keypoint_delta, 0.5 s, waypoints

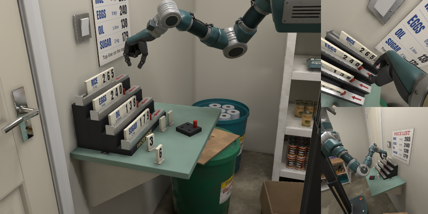R -106 282 1134, -15 99 7, -92 -16 36, 14, tips 15 26 124, 15 67 125, 6 44 74, -10 40 66, -21 39 59. Base. Camera 1331, -1 37 93, 100 4 0

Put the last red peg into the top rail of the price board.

R622549462480499505493498499t500500501i500501501m500500501r500500501l500500500 B500500500
